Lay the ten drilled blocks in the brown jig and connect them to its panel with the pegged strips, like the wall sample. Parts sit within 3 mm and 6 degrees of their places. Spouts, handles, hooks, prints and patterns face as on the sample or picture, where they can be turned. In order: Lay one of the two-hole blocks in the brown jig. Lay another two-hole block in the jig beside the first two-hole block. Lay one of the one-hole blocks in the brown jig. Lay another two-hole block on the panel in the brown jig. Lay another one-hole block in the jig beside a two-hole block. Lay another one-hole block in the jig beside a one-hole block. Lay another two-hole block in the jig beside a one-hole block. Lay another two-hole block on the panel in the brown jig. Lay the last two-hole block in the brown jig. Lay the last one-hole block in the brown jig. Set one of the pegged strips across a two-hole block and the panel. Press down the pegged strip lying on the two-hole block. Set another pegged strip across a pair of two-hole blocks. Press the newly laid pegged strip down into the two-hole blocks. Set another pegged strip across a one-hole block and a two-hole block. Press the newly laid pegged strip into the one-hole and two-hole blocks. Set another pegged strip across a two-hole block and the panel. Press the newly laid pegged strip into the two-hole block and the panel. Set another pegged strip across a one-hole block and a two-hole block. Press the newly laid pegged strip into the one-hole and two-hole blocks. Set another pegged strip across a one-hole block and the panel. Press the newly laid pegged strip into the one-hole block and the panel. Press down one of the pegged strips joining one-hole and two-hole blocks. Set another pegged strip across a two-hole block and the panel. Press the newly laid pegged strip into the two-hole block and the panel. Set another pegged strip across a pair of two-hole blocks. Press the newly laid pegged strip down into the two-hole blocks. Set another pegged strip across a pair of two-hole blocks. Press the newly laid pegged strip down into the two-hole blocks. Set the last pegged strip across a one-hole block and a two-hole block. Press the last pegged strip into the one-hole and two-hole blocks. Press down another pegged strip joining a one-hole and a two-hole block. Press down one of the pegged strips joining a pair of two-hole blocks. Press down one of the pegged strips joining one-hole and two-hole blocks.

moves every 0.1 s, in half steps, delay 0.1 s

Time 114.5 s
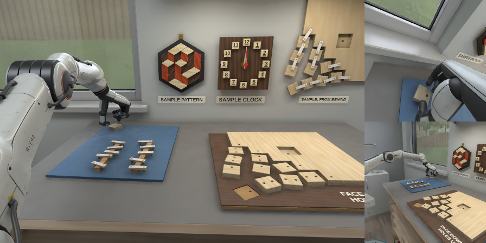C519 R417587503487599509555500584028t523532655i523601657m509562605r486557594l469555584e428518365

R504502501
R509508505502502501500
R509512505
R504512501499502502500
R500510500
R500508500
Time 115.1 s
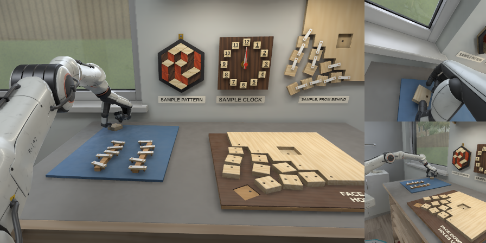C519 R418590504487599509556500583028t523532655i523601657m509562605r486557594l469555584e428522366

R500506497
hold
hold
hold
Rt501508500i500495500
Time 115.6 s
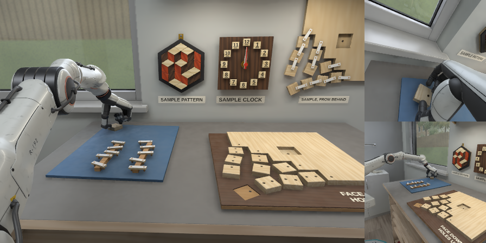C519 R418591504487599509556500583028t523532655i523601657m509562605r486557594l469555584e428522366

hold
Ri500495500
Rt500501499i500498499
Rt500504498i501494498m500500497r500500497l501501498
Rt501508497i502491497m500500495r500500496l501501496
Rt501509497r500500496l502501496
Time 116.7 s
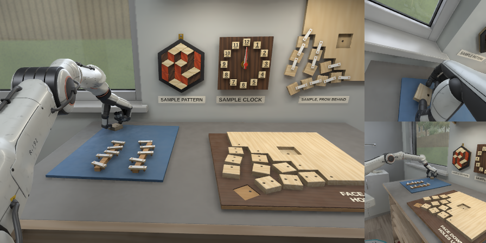C519 R418591504487599509556500583024t524535655i523599657m509562596r486558586l470557577e428522366

Rm500500496r500501496l500501497
R504498495m500500496r500501496l500501497
hold
Rm500501497r499502498
hold
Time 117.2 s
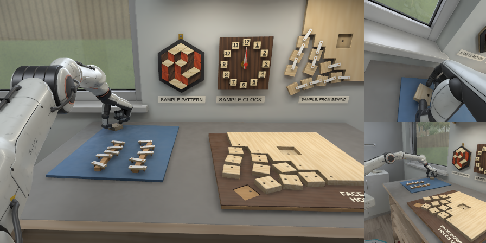C519 R418591504487599509556500583024t524535655i523599657m509563590r486559581l469559573e428521366

hold
R501480496m500501500r500502499
R505462494500498500500
R521450476501492498500
R542452456500488500500
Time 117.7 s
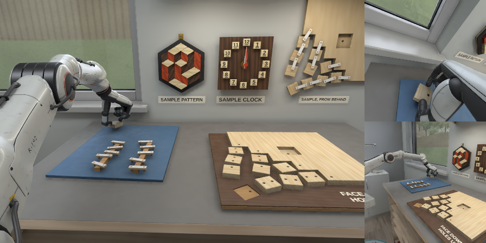C519 R419586503487599509555500584025t524535655i523599657m509564589r486561580l469559573e429519365

R558460439502486501500
R568478429500484500500
R574492421499482502500
R577496421499482502500
R581498419499482502500
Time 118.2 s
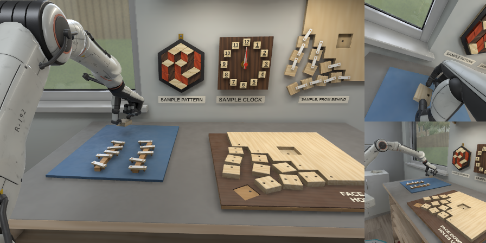C519 R438580484485599508540499592025t524535655i523599657m509564589r486561580l469559573e440491347

R580498418497482500500
R578498419497482500500
R577498421497482500500
R577498421497482500500
R577498421497482500500
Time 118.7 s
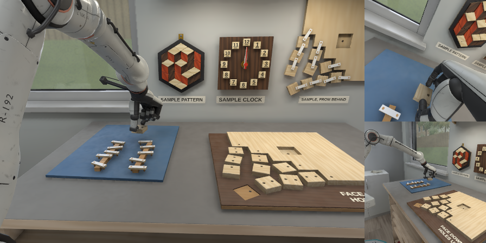C519 R459580462485599505524499597025t524535655i523599657m509564589r486561580l469559573e449479331

R576498420499482502500
R577498418499482502500
R577500421497480500500
R576500422497480500500
R574500421497482500500
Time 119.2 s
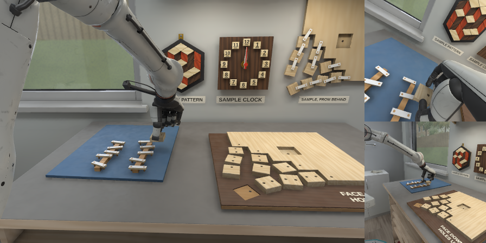C519 R478580443484599503509498600025t524535655i523599657m509564589r486561580l469559573e455474322

R577498418497482500500
R580498418497480500500
R577498421496480502500
R576498422498480503500
R577498421499480502500
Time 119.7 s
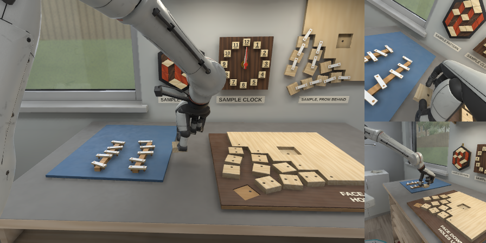C519 R501579420484599500490498599025t524535655i523599657m509564589r486561580l469559573e463473313

R578500419497482500500
R577500418497482500500
R576500420497480500500
R577498421497480500500
R578500419496480502500
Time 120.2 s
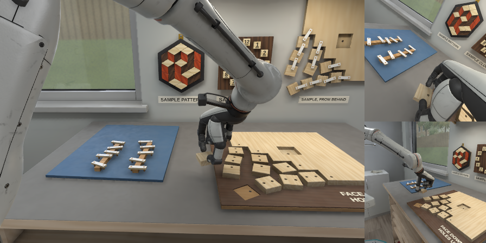C519 R522579398485599499473497596025t524535655i523599657m509564589r486561580l469559573e473475310

R577500421496482502500
R576504422497482500500
R569508427497482500500
R550518445496486502500
R531524466494490501500
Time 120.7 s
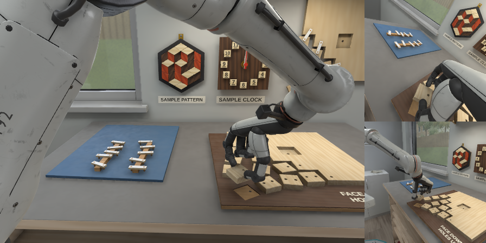C519 R540581379485599496459497591025t524535655i523599657m509564589r486561580l469559573e485480308

R514520485
R504508495498498499500
hold
hold
Rt500510496
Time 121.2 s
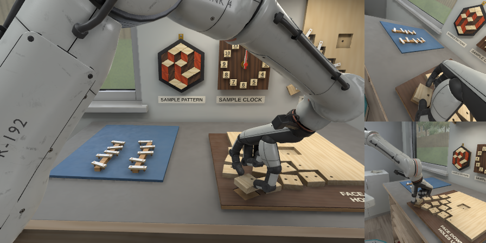C519 R543584377485599495457498590025t524535655i523599657m509564589r486561580l469559573e487482308

hold
hold
R496500502
hold
hold
hold
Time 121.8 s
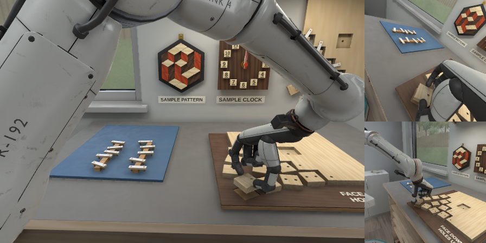C519 R542584377485599495457499590025t523535655i523599657m509564589r486561580l469559573e487482309

R498510499499502504500
R500522500498502509500
R500524500
R497514500
R497506500
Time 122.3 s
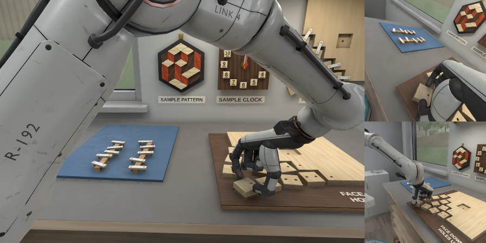C519 R542589377481598494457498590025t523535655i523599657m509564589r486561580l469559573e490485310

R498506499
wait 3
Rt500507498i501493498
Rt500502499i500498499
Rt500499500i500501500
Rt500498500i500502500
Rt500497500i500503500
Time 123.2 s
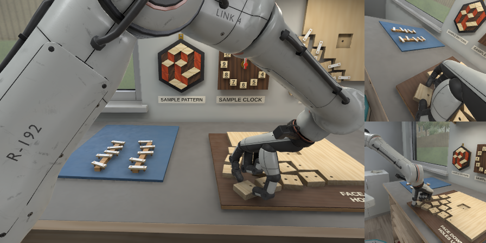C519 R542590377481598494457498590028t523533655i523601657m509564589r486561580l469559573e490485310

Ri500502500m500499502r500499502l500499502
Rm500499508r500500505l501498505
Ri500499500m500499508r500497508l500498504
R497496500500502500500i500500499m500500509r500499504l501498508
R493482505500506500500m500500508r500496506
R486466512500510500500t499499502i499502502m500499507r500497505l501499506
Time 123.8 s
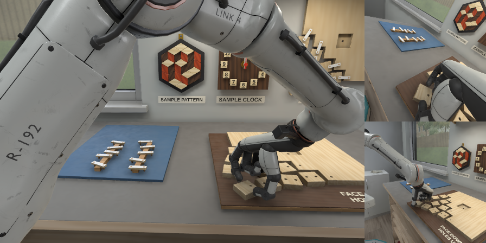C519 R542589378481598494459498591029t523532655i523601656m509563601r486559587l469556581e490484310

R469466527497520500500t499498504i499502504r500498505
R451476543496532499500i499502504m500499502r500500503
R444484552496538499500r500501502
R442490554498540499500i500500501
R442496554498540499500
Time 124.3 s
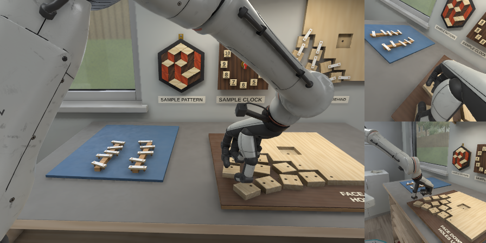C519 R532583388479598496483501599031t522530659i522604660m509562605r486557593l470555584e479478308

R442498551498538496500r500500501
R441496553498538496500
R440496554500538497500
R442498554500538497500
R442498551498538496500
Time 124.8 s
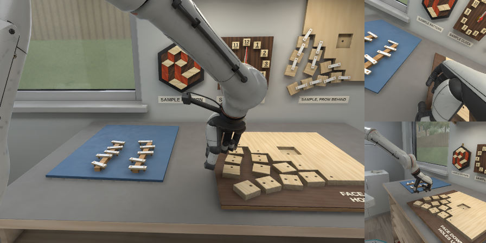C519 R515583404480598500522504597031t522530659i522604661m509561605r486557594l470555584e462470306

R445498548498534496500
R450498545498532496500
R454498543498530496500
R459496539498526496500
R463496534500522497500
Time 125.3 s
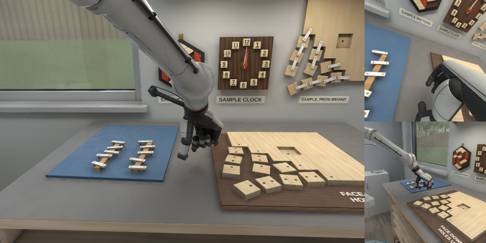C519 R504583415482598502548507588031t522530659i522604661m509561605r486557594l470555584e455469306

R464496533500522497500
R461498533498524499500
R461498533498524499500
R460500535497524498500
R459498539498528496500
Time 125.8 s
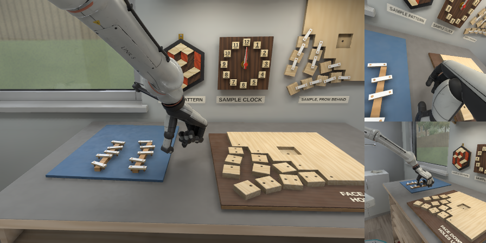C519 R493583425485599504567507574031t522530659i522604661m509561605r486557594l470555584e451469310

R454498543498532496500
R450498547497534495500
R447498552497536495500
R445498554497536495500
R444498552497536495500
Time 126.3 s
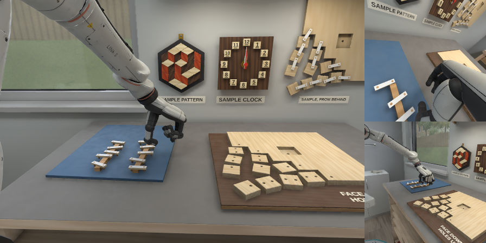C519 R480583438491599505588506548031t522530659i522604661m509561605r486557594l470555584e446474322

R441500553497536495500
R444502552495536493500
R444504552494538495500
R444506552495538496500
R454512543498530496500
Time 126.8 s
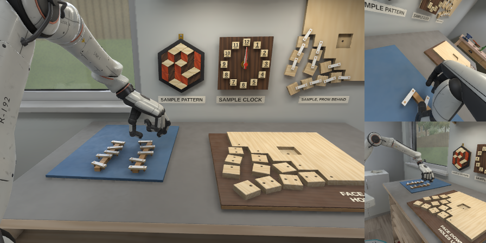C519 R464583453497600503599502514031t522530659i522604661m509561605r486557594l470555584e438487343

R468520528498520496500
R483516512498512499500
R495508503
hold
hold
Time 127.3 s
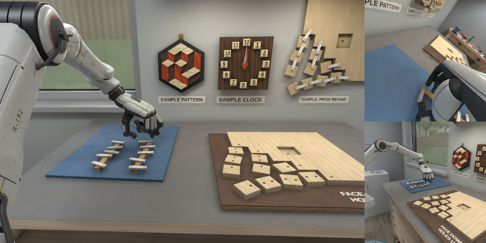C519 R460586457500600502600500503031t522530659i522604661m509561605r486557594l470555584e435495350

hold
hold
R502496497
hold
hold
R501498498
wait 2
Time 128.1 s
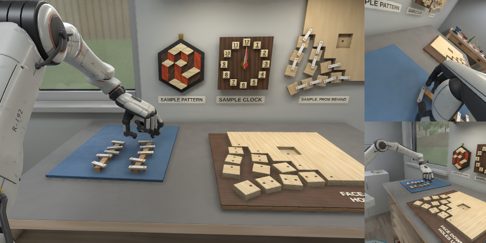C519 R460586457499600502600501504031t522530659i522604661m509561605r486557594l470555584e436494350

R505504497
R511512496498502499500
R511516496
R506516499
R501512498
R500508497t500501498i500499498
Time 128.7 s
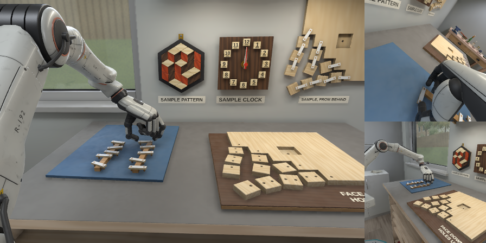C519 R462590457500600501600500503031t522530659i522604661m509561605r486557594l470555584e436496351

R500504497t501505496i501495496
R501502498
Ri501496498
Rt500499502i500500501
R500500497t499502502i500498500m500500498r500501498l500500499
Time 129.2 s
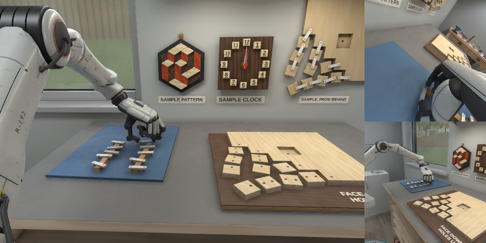C519 R462591457500600501600500503028t523532656i523601658m509561605r486557594l470555584e436496352

Rt500505501i501495499m500500495r500500496l501501496
R500498497t500503500i500498499r500500496
R500488497t501503499m500500495r500500496l501501496
R502470497i500497498m500500496r500500496l500501497
R522452494500492500500t500503498m500500496r500500496l500501497
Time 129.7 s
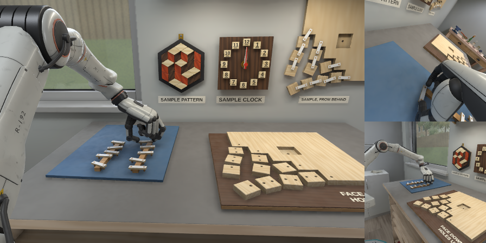C519 R462590457500600501600500503027t523532658i523601658m509562599r486557589l470557580e436495351

R550442488500480500500t500504498i501496498m500500496r500501496l500501497
R578452482502472501500t500505498i501495498m500500496r499501496l500501497
R594472480502468501500t501506498m500501496l500501497
R603488479500468500500m500501497r499501497l500501497
R608496478501468498500m500501497r500501497
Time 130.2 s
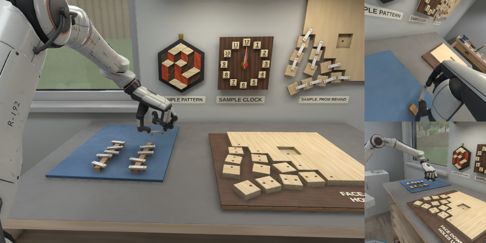C519 R480579453499600501597501525028t523532657i523601657m509562592r486558583l469558575e445485340

R607498477501468498500t500506498m500501497r500502498l500501498
R605498476503470500500
R605498476503470500500m500501499r500502499
R605500476501470498500
R607498477501468498500
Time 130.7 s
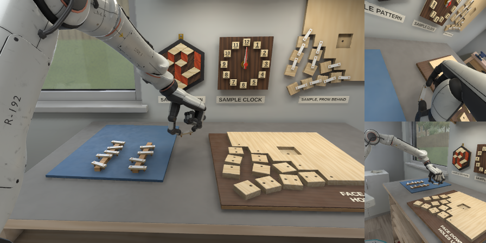C519 R509579448499600501585501552029t523532657i523601657m509564589r486560580l469560572e457481332

R610498477503468500500
R604498477503470500500
R607498477503470500500
R598502478503472500500
R594506480503472500500
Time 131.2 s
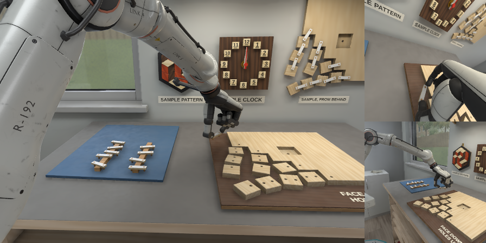C519 R534579443498600500568501573029t523532657i523601657m509564589r486561580l469560572e467482330

R574512484501478498500
R546518490501486498500
R519516495502492501500
R505508497
hold
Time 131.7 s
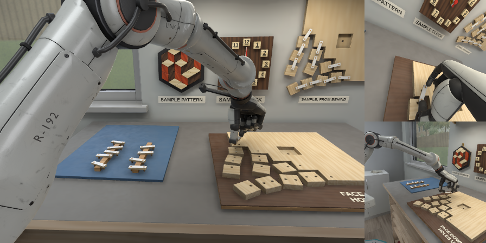C519 R551583440498600501554501584029t523532657i523601657m509564589r486561580l469560572e478488331

R498498499501502498500
R498496499
hold
hold
hold
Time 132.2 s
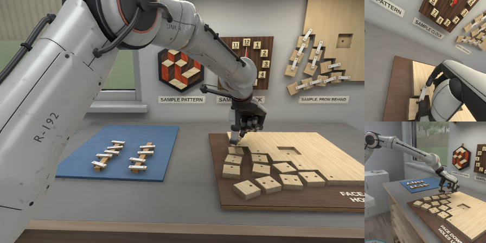C519 R551583440499600501555500584029t523532657i523601657m509564589r486561580l469560572e478488331

hold
R497498498
hold
R497498498
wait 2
R500506497500500503500
R499514494
R499516494500502503500
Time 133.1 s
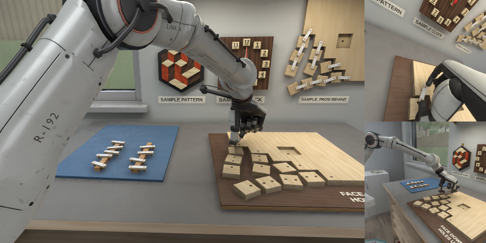C519 R551585440497600501555501584029t523532657i523601657m509564589r486561580l469560572e478488331

R500508497
R500506497
R498506499
R497506498
Ri501496499r499501499
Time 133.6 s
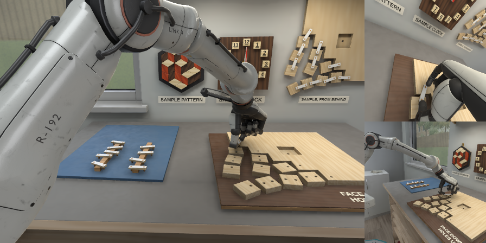C519 R551586439497600502555501583029t523532656i523601657m509564589r486561580l469560572e479489331

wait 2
Rt501505499i500496499
Rt500501500i500499500
Rt500499501i500500501
Rt499499502i500501503
Rt499498504i500502504
Rt499499503
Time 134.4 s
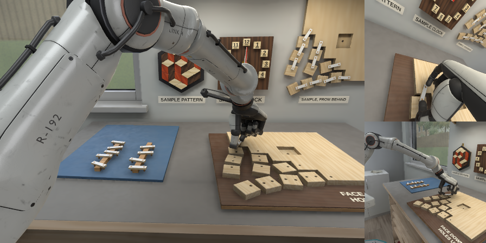C519 R551587439497600502556501583030t522531657i523602659m509564589r485561580l469560572e479489331

R497498498i499500501
R497486498t499501500
R497476495t501502497m500498516r501496514l502496512
R491478488496500502500t501504496i500496499m500498514r501496513l502496511
R486490482493500505500t502504497i501495499m500499507r500498506l501498506
